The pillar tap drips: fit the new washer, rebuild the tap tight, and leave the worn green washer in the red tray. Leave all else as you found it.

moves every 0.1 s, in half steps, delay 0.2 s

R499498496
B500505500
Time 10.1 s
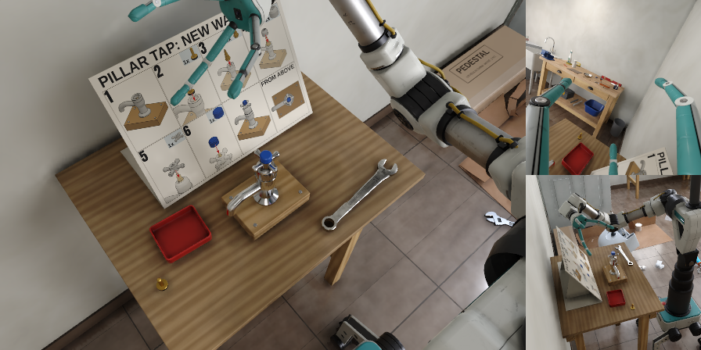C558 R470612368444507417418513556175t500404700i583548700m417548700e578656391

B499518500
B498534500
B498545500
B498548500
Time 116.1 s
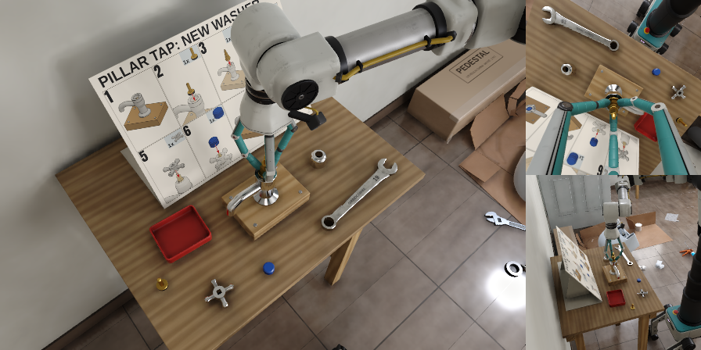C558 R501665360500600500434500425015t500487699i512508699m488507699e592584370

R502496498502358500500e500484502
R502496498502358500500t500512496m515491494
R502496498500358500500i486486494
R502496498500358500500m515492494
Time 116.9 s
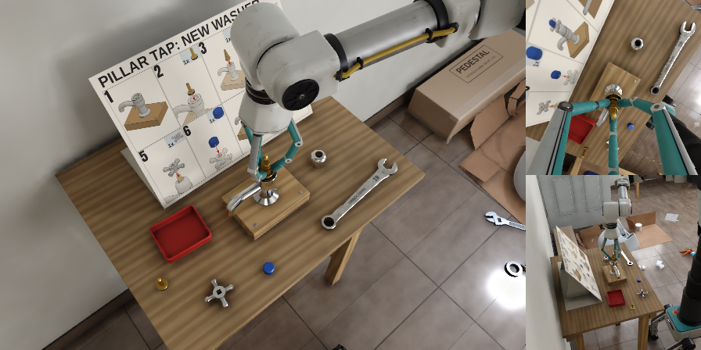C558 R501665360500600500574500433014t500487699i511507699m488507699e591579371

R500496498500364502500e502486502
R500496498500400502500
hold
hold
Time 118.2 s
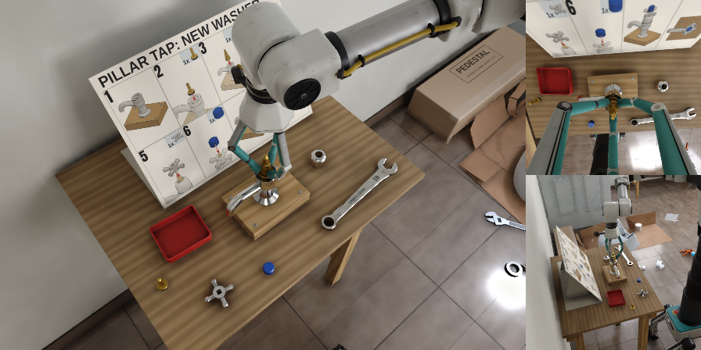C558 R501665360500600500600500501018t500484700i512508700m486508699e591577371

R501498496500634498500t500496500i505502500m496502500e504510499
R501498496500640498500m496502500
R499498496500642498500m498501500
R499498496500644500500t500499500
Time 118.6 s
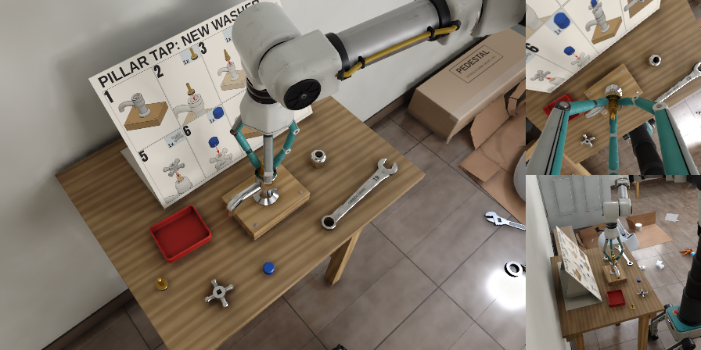C558 R501664360500600500578500438026t500481700i517510700m483510700e591579371

R499498496500644500500e506512499
R500498498502644500500
R500496498502642500500
R499498496500642500500
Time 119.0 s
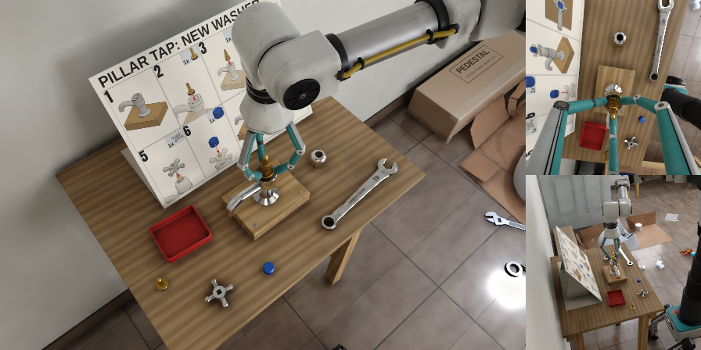C558 R501665360500600500511500401028t500480700i517510700m482510700e591581371

R499498496500642500500e506512499
R500498498500644500500
R500498498500644500500
R499498496500644500500
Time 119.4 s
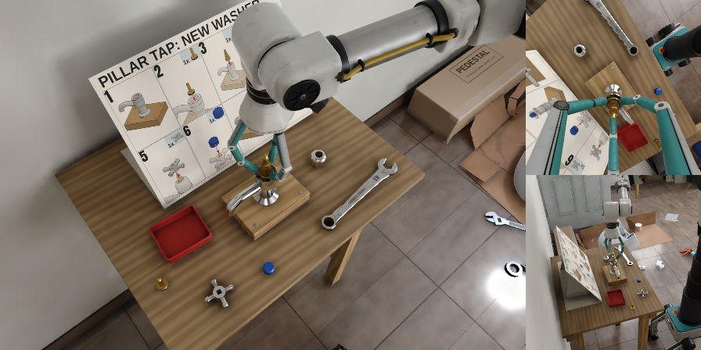C558 R501664360500600500437500422028t500480700i517510700m482510700e592583370

R499498496500644500500
R499498496500644500500e504514497
R500498498500644500500
R500498498500642500500
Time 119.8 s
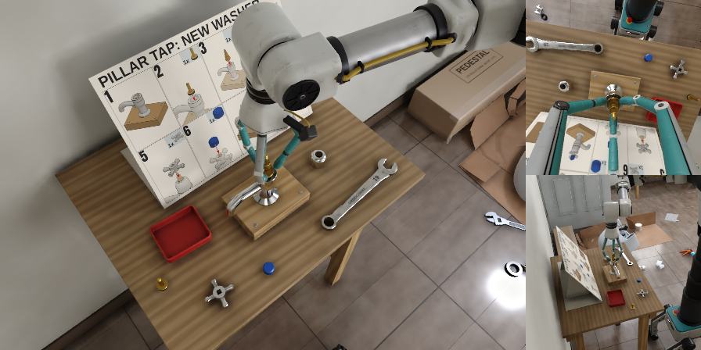C558 R501665360500600500401500490028t500480700i517510700m482510700e592587370

R500498498500642500500
R499498496500642500500e504516497
R499496496500644500500
R499498496500644500500
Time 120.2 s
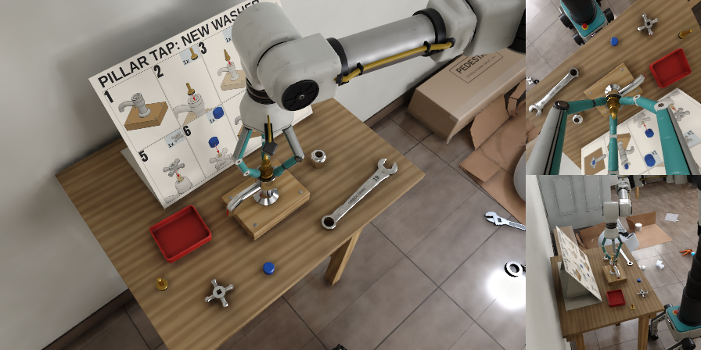C558 R501664360500600500422500563028t500480700i517510700m482510700e592589369

R499498496500644500500
R500498498500644500500e503518495
R500498498500642500500
R500498498500642500500
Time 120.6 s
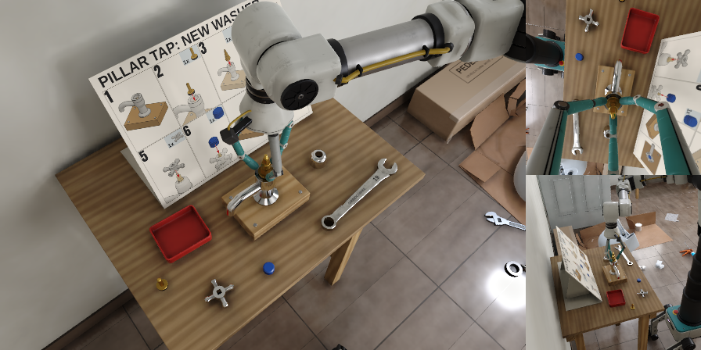C558 R501665360500600500490500599028t500480700i517510700m482510700e592592369

R499498496500636500500
R499498496500600500500
R500498498502558500500
hold
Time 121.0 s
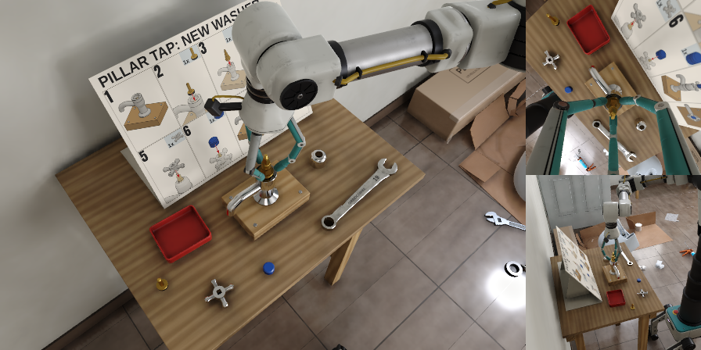C558 R501665360500600499559501581028t500480700i517510700m482510700e592596368

hold
hold
hold
R499498496500498500500t500503500i497498500m503499500
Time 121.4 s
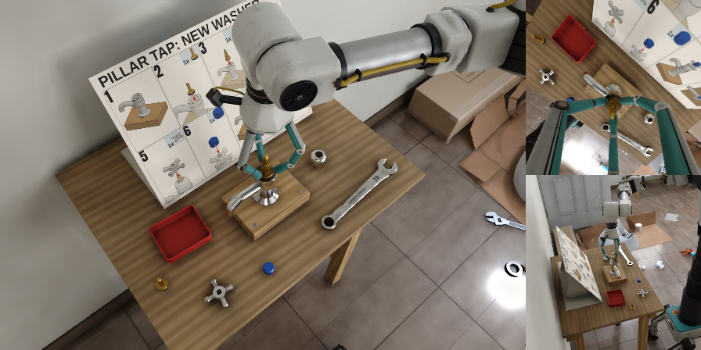C558 R501665360500600500567500574028t500480700i517510700m482510700e592596367

R499498496500494500500t500506500i495497500m504497500
R499496496500486500500m504497500e503490504
R499496496500474500500t500506500i495497500m504497500
R500496498500440500500t500501500i495497500m505498500
R502498498500404500500t500502499i498499499m501500499
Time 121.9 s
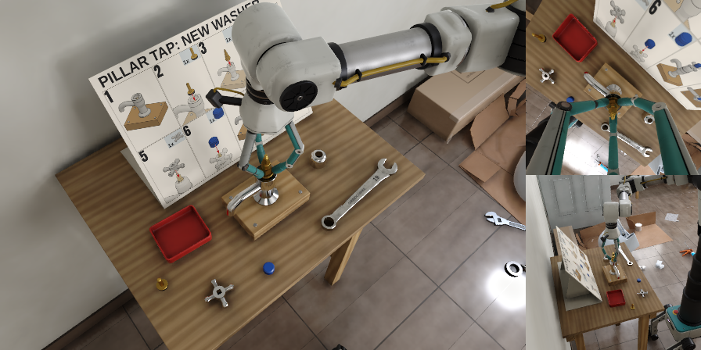C558 R501665360500600500564500577018t500485700i513508700m486507700e592595368

R502498498500378500500t500507497i493495497m507497497
R500498498500366500500t500512496i489491495m512494495e503478506
R500498498500360500500i490491495m511494496
R500496498500360500500t500510497
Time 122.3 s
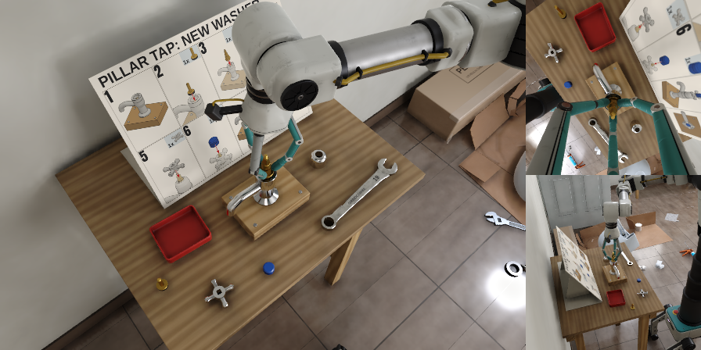C558 R501665360500600500518500598016t500485700i511508700m488507699e592593368

R500496498500358500500
R502496498500358500500i490491496e503478506
R502496498500358500500
R502496498500360500500t500511497i490490495m511494496
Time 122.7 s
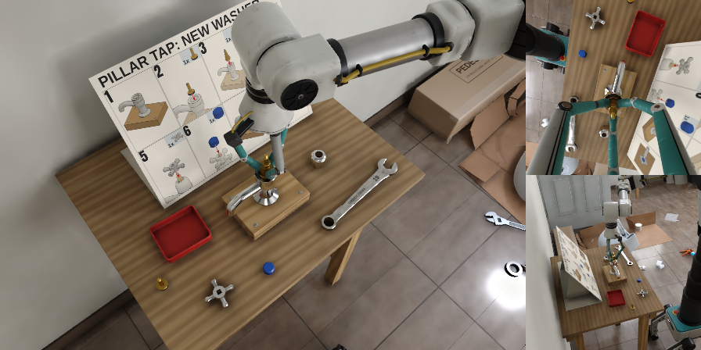C558 R501665360500600500445500583015t500486699i511508699m488506699e592590369

R502496498500360500500t500512496i488488494m512493495
R500496498500358500500t500512496i486487494m514492495e503480504
R500496498500358500500t500513496i485486493m514491494
R500496498500358500500
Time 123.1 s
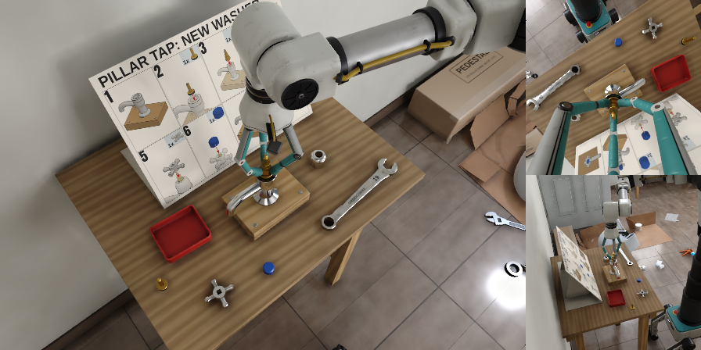C558 R501664360500600499402500521014t500487699i512508700m489507699e592587370

R500496498500358500500
R502496498500358500500e503480504
R502496498502360500500
R502496498502360500500
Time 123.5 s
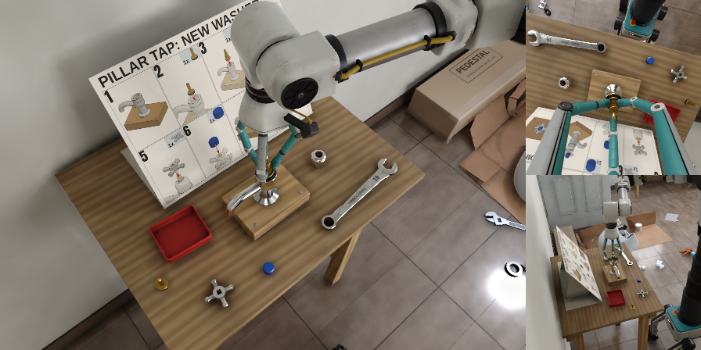C558 R501664360500600499416500446014t500487699i511508700m489507699e591584370

R502496498500358500500
R502496498500358500500
R502496498500358500500e500484502
R502496498500358500500
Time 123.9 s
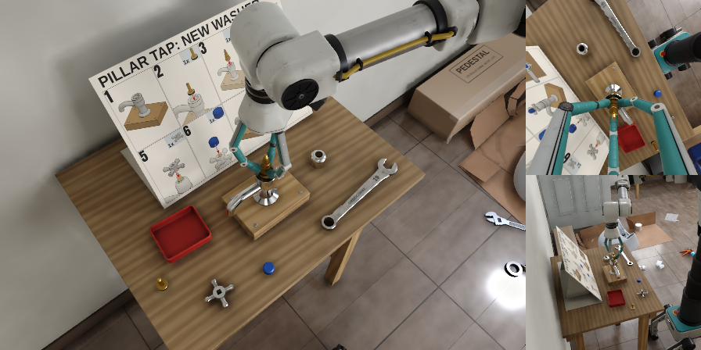C558 R501664360500600500477500403014t500487699i511508700m488507699e591582370

R500496498500358500500t500512496i487485493m516491494
R500498498500360500500
R500498498500360500500e502486502
R502496498500360502500
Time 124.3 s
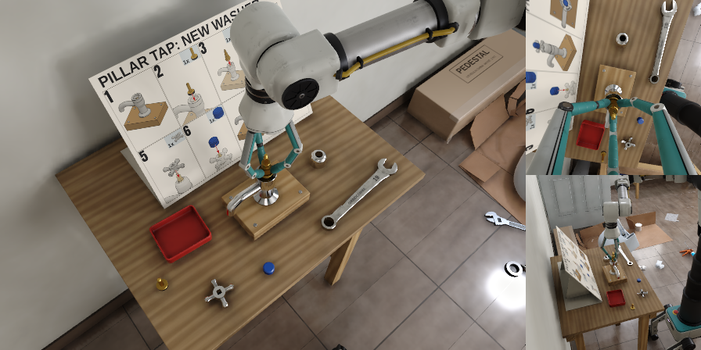C558 R501664360500600500552500415014t500487699i511507700m488507699e591580371

R502496498500358502500
R500496498500366500500
R500498498500402500500
R500498498502442500500m515492494
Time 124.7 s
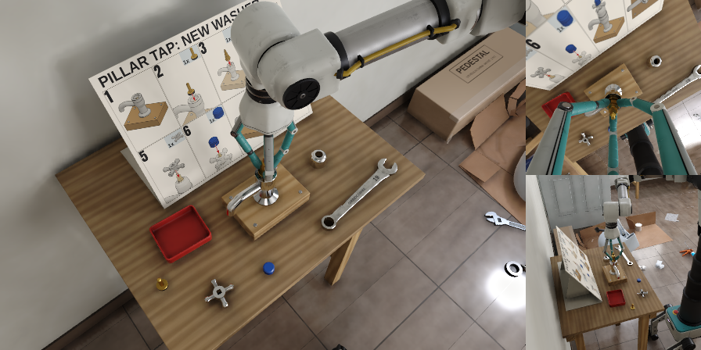C558 R501664360500600500597500475014t500486700i511507699m488506699e591578371

hold
hold
R500498498500498500500
hold
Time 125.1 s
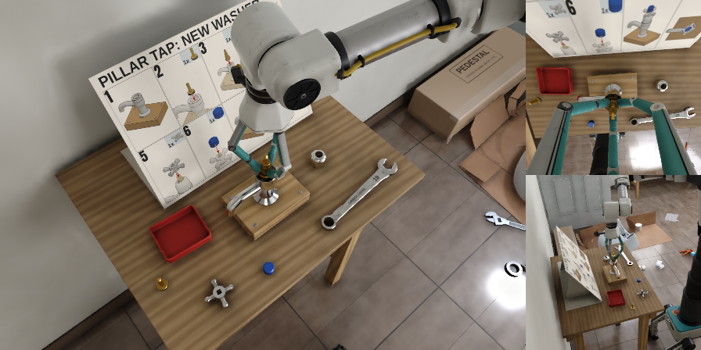C558 R501664360500600500600500509014t500486700i511507699m488506699e591578371

Rt500510497i490489495m511494496
R500498498500504500500t500503499i497496499m504498499
R500498498500512500500t500499500i501500500m499500500
R500498498500548500500t500499500i501501500m499501500e500500500
R500498498500588500500t500499500i502501500m499501500
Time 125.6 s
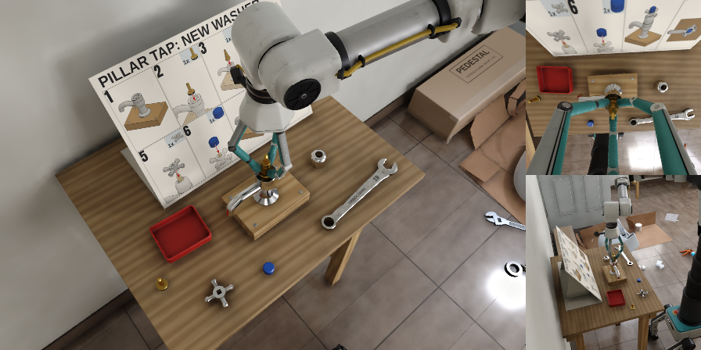C558 R501664360500600500600500508016t500485700i512507700m488506699e591578371

R500498498500618500500t500498500i502501500m498501500
R499498496500634500500t500495500i505503500m496502500
R499498496500638500500t500496500m496502500e504510499
R499496496500640500500
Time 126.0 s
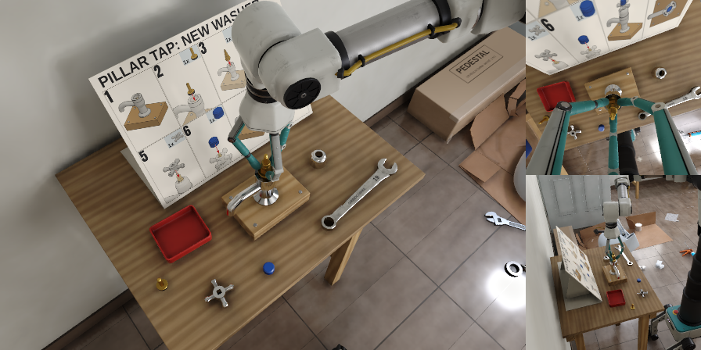C558 R501664360500600500593500463021t500482700i514508700m485508700e591579371

R499496496500640500500m499501500
R499498496500642498500
R499498496500642498500e500514498
R500498498500642498500
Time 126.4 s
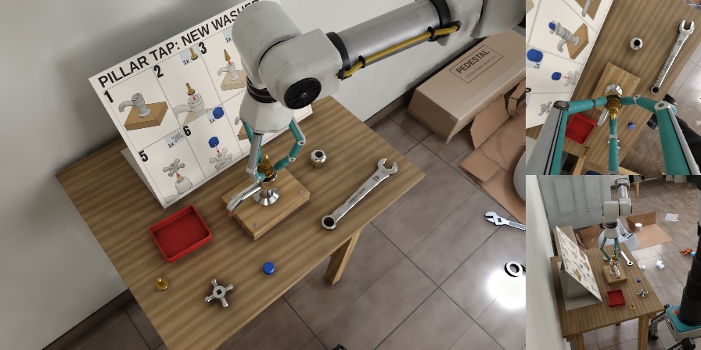C558 R501664360500600500541500409029t500479700i518510700m482510700e591581371

R500498498502642500500
R500498498502642500500e506512499
R500498498500640500500
R499498496500640500500
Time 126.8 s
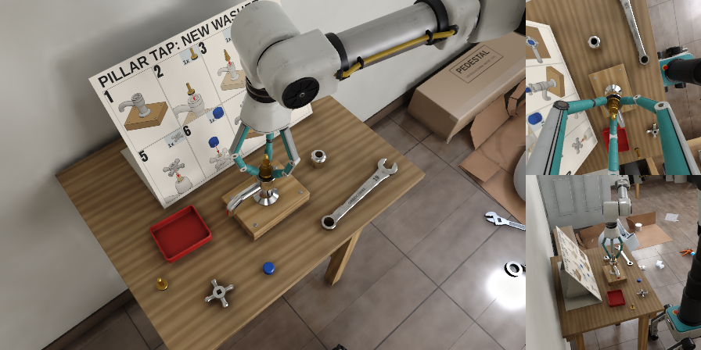C558 R501664360500600500465500406029t500479700i518510700m482510700e591583370

R499498496500640500500
R499498496500642500500e502514498
R499498496500642500500
R500498498500642500500
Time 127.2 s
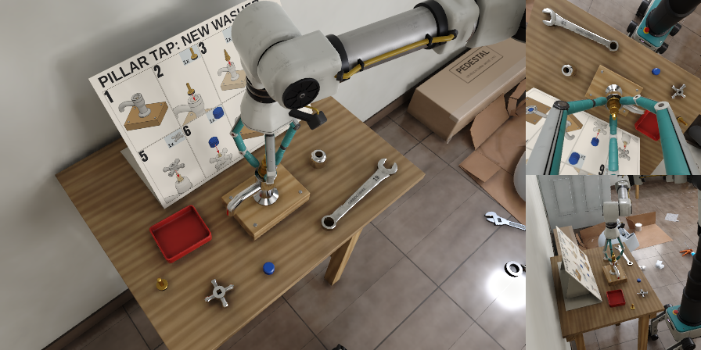C558 R501664360500600500410500457029t500479700i518510700m482510700e592585370

R500498498500642500500
R500498498500642500500e504514497
R499498496500640500500
R499496496500640500500
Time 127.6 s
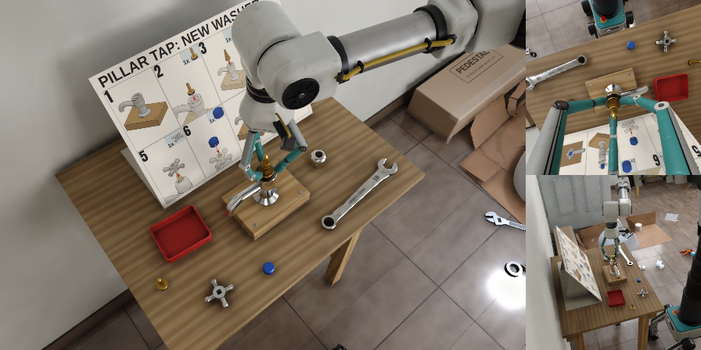C558 R501664360500600500406500533029t500479700i518510700m482510700e592588369

R499498496500640500500
R499498496500642500500e504516497
R500498498500642500500
R500498498500642500500
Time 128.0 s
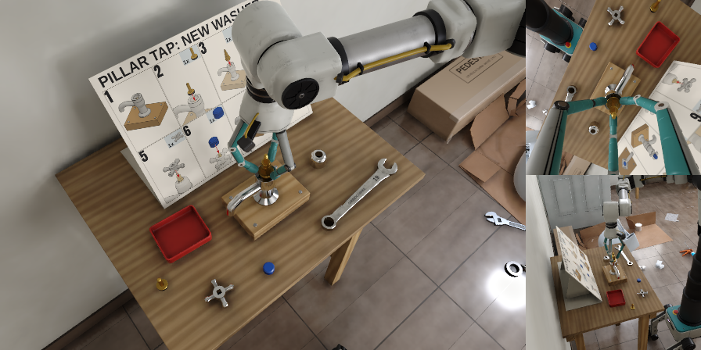C558 R501664360500600500455500590029t500479700i518510700m482510700e592591369

R500498498500642500500
R499496496500634500500
R499498496500598500500
Re502506498
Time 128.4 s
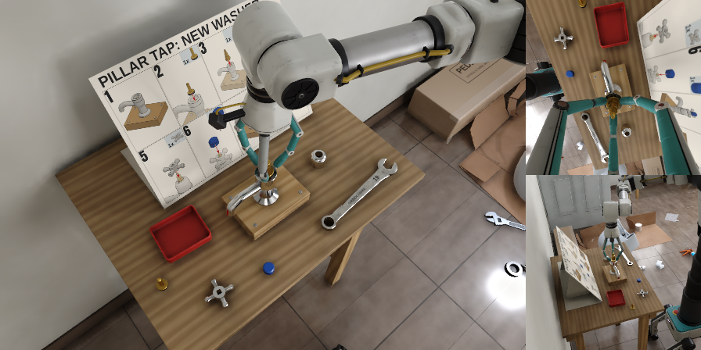C558 R501664360499600500531501595029t500479700i518510700m482510700e592594368

R500498498502524500500
hold
hold
hold
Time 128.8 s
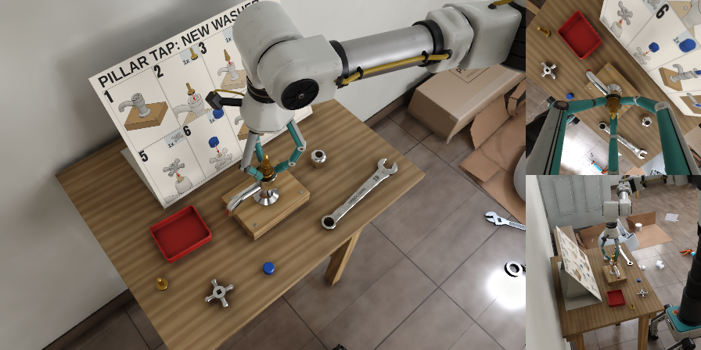C558 R501664360500600500561500579029t500479700i518510700m482510700e592595368

R499498496500498500500t500504500i497498500m503498500
R499498496500494500500t500506500i495497500m504497500
R499498496500486500500t500506500m504497500
R500498498500472500500t500506500i495497500m505498500
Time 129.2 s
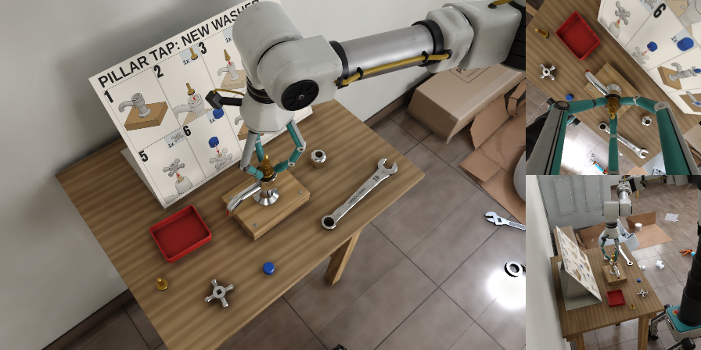C558 R501664360500600500560500580022t500483700i515509700m484509700e592595368

R500498498500438500500t500501500i495497500m505498500
R500498498500402500500i499499500m501500500
R502498498500374500500t500507497i494496497m506497497e501478506
R499498496500360500500t500513496i490492495m512494495
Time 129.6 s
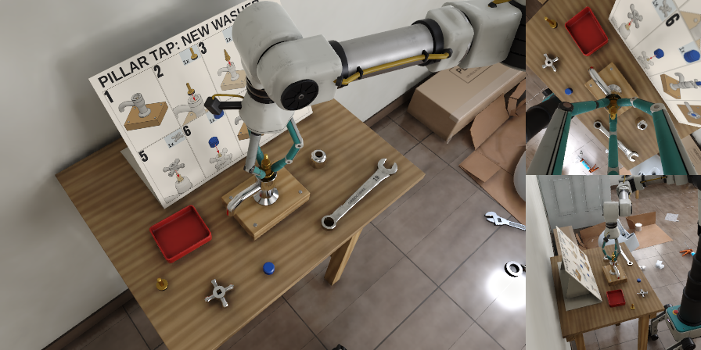C558 R501664360499600500536500593017t500484700i511508700m487507700e592594368

R500496498500356500500t500516494i485488493m516492493
R500496498500354500500t500515495
R502496498500354500500e503476506
R500496498502354500500
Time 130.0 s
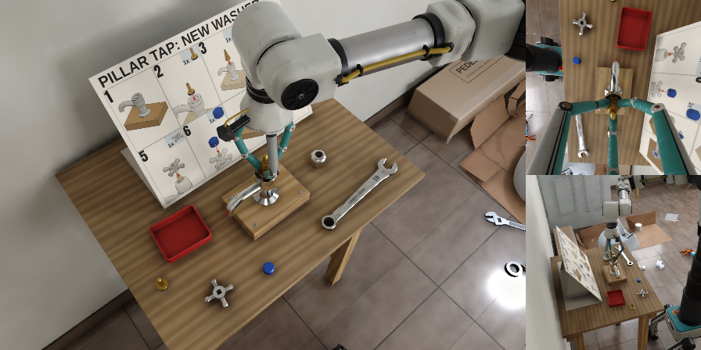C558 R501664360500600499461500592014t500486699i511508700m488507699e592591369

R500496498502354500500
R500496498500354500500
R500496498500354500500
R500496498500354500500e501480504
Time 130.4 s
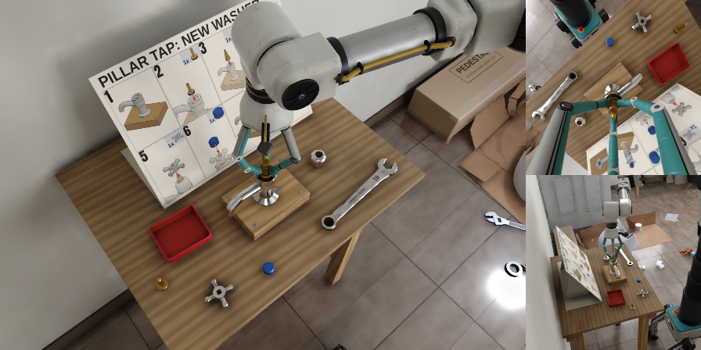C558 R501664360500600500407500536014t500487699i511508700m488507699e592587370

R502496498500354500500i486487493m514491494
R500496498500354500500
R500496498500354500500
R502496498500354500500e498482502
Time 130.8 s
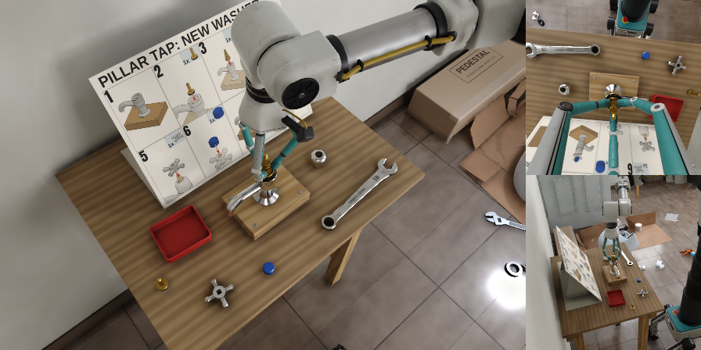C558 R501664360500600500409500458014t500487699i511508700m488507699e592585370

R502496498502354500500
R502496498502352500500
R502494498502352500500
R500494498500354500500e500484502
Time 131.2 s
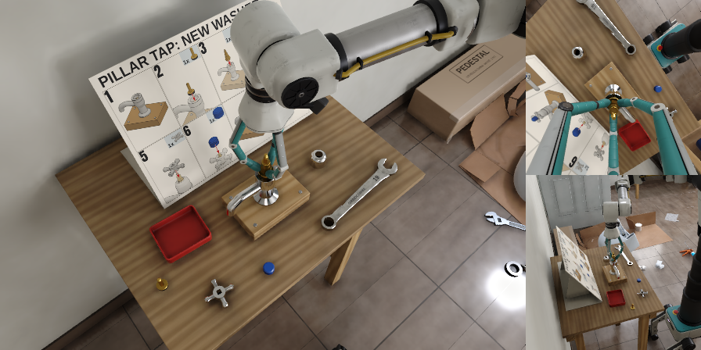C558 R501664360500600500467500405014t500487699i511508700m488507699e591582370

R500492498500354500500t500513496i487486493m516491494
R500490498500362500500
R502488498500398500500
R502488498500440500500
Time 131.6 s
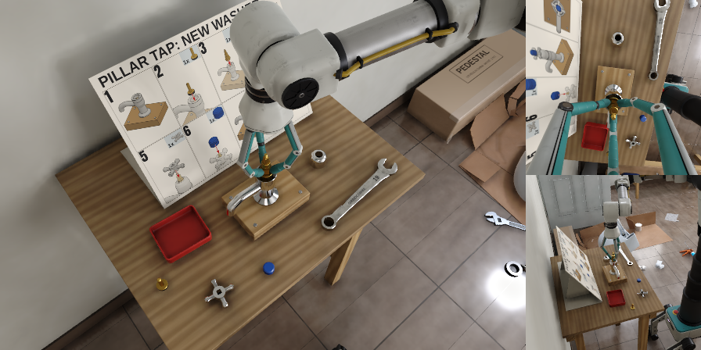C558 R501664360500600500545500411014t500487699i511507699m488507699e591580371

Ri484489493m512490495
hold
hold
Ri483490493m510489495
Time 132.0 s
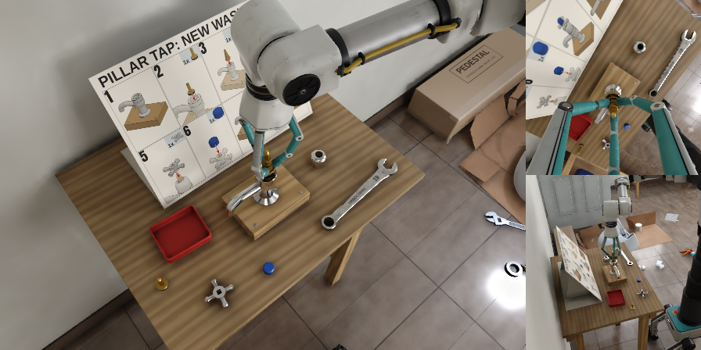C558 R501663360500600500566500425014t500486700i513506700m490507699e591579371

hold
hold
R499490496
R499480496
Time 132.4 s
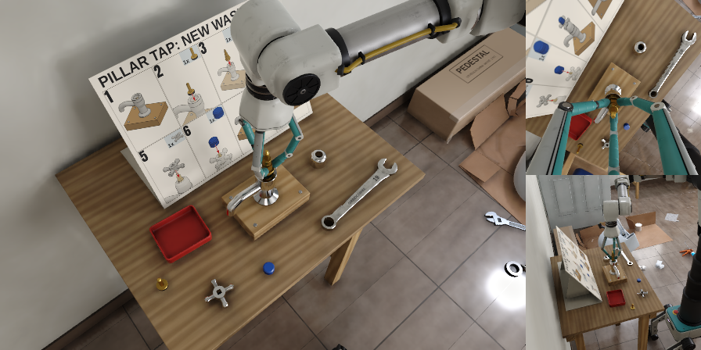C558 R501663360500600500566500425014t500486700i513506700m490507699e591579371

R499466496
R501456494500502500500
R511462482500504500500i483490493m510488495e511480502
R522480466500508500500e521486502
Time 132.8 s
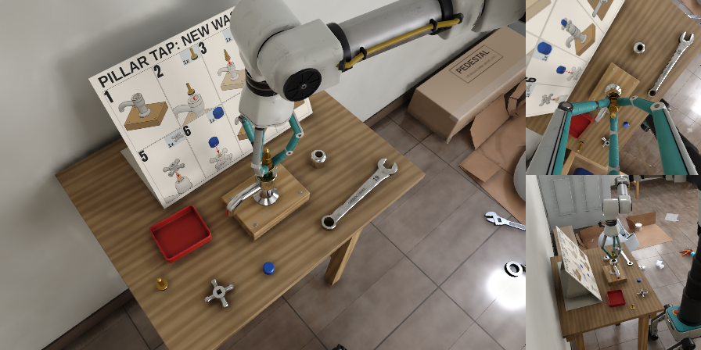C558 R501659360500600500566500425014t500486700i513506700m490507699e591577371

R534508451500512500500
R540536440500518500500
R545562433500522500500
R546580429500528500500
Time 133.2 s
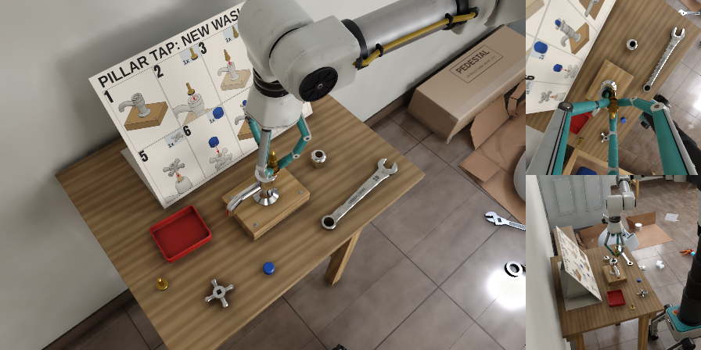C558 R505659354500600500562500421014t500486700i511507699m488506699e595577371

R546590429500528500500
R545590433500528500500
R539588442500526500500
R534582449500522500500i485489493m513490494
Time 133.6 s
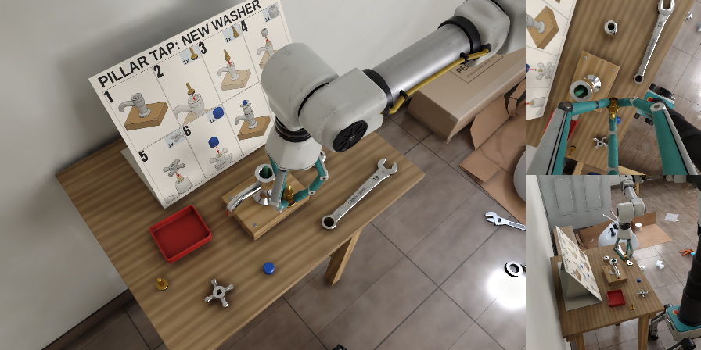C558 R512672343500600500549500413014t500486700i511507699m488506699e598585370

R526576461500518500500
R519566470500514500500
R511558480500510500500
R506548487
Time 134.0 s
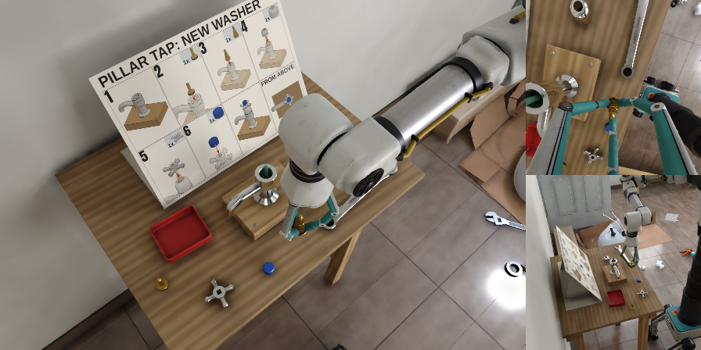C558 R517685337500600500539500408014t500486700i511507699m488506699e601594368

R503536493
R501524496500502500500
hold
hold
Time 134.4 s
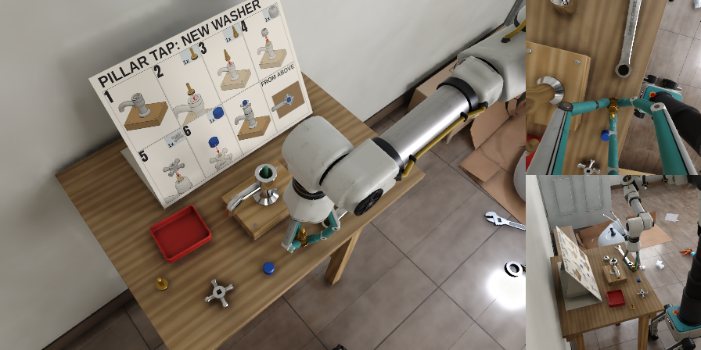C558 R518692336500600500537500407014t500486700i511507699m488506699e601598367

hold
R500500498t500511496i489491495m509492496
R500500498500502500500t500504499i496497499m503497499
Rt500499500i501500500m499500500
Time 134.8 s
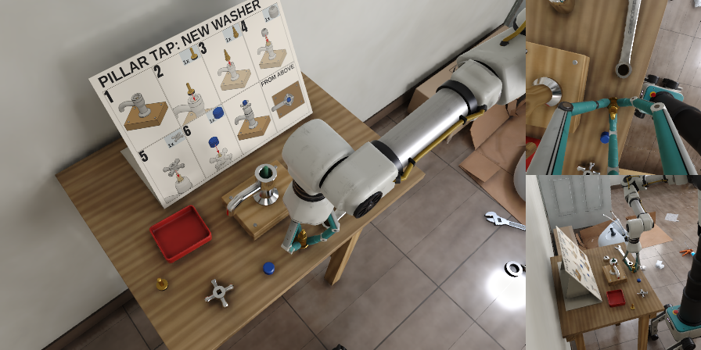C558 R518693335500600500536500407014t500486700i512507699m488506699e601598367

R500498498t500499500i501501500m499501500
R500498498500502500500t500498500i501501500m499501500
R500494498t500498500i502501500m498501500e502492502
R500486498500500500500t500495500i505502500m496502500e503486504
